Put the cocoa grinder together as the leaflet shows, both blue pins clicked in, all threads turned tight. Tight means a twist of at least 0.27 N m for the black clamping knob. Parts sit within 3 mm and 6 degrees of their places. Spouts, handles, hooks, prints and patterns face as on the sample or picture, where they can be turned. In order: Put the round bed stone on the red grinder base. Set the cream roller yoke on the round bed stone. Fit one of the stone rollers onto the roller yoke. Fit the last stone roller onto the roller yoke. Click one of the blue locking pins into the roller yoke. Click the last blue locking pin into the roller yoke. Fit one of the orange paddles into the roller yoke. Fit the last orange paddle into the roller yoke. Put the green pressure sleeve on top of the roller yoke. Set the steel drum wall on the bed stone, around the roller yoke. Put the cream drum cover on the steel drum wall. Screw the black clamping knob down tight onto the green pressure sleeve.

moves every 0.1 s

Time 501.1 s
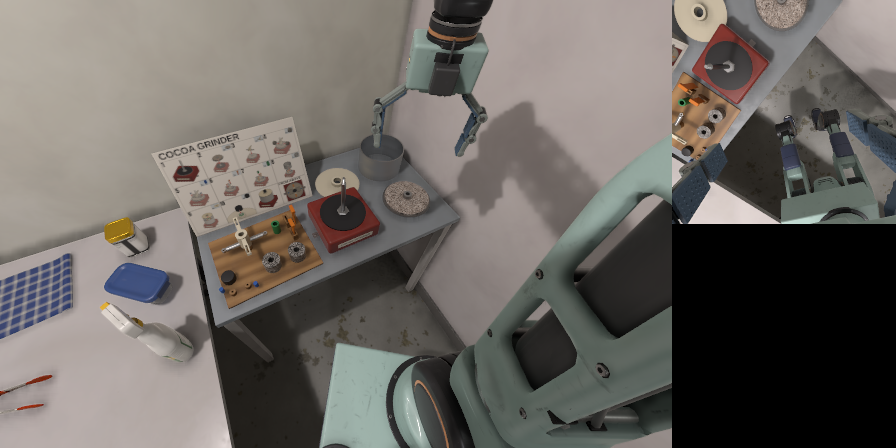C553 R536577350500600500598500482137e534495263

hold
R501504503
R504511508
R507522516
R510532524
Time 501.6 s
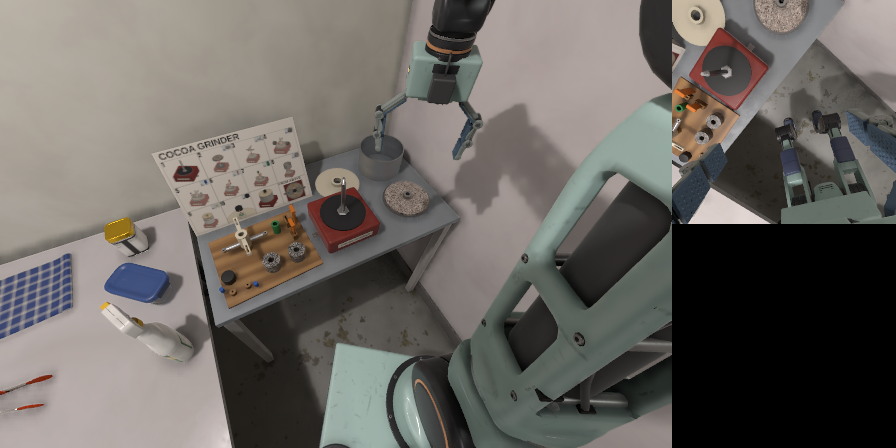C553 R538584356500600500598500482137e534495268

R512539530
R513542532
R514542531
R514542532
R513542532
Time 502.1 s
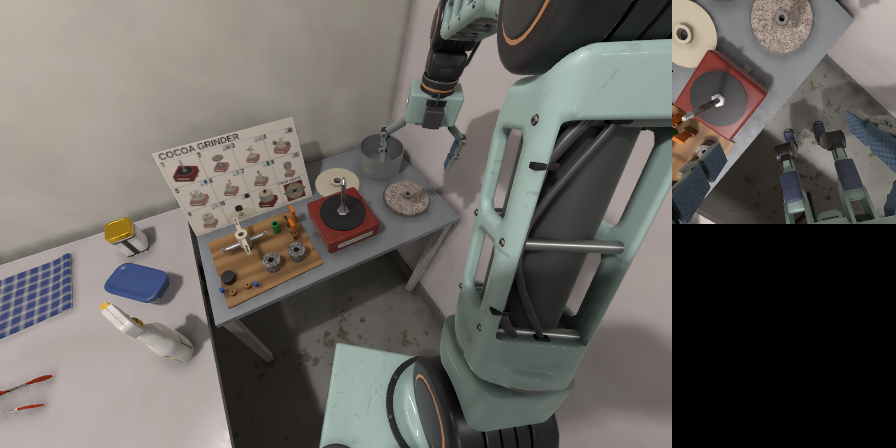C553 R546607373499600499598500482138e533503290

R513541531
R511534525
R507523517
R503512509
R501505504
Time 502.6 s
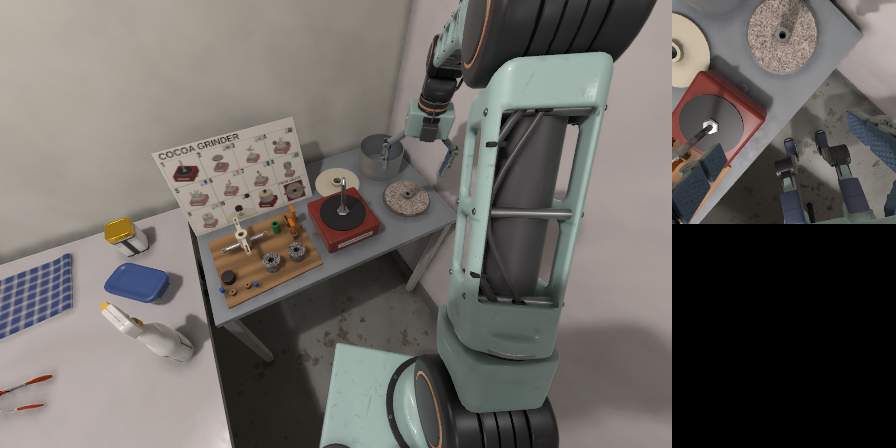C553 R550621383500600500598500482138e534513305

hold
R500499500
hold
hold
R502504504500498500460
R504511509500496500460
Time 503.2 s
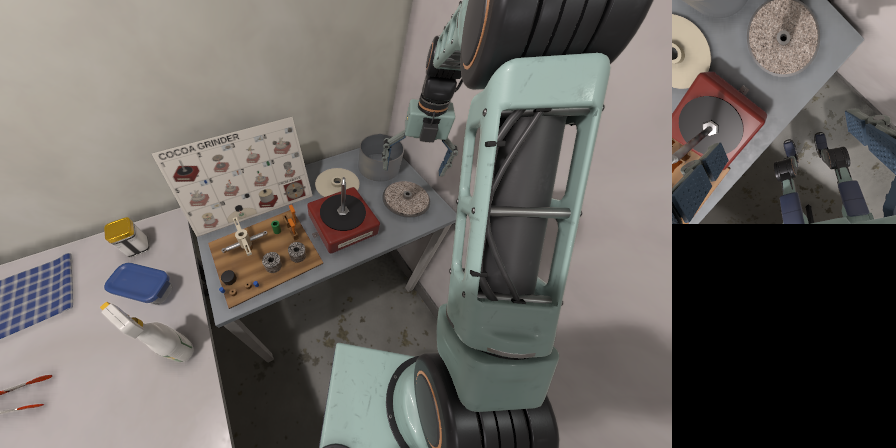C553 R550621384500600500599500483136e535513306

R507522516500493500460
R510531523500489500460
R512536527500487500460
R513537528500487500460
R513538528501487500460
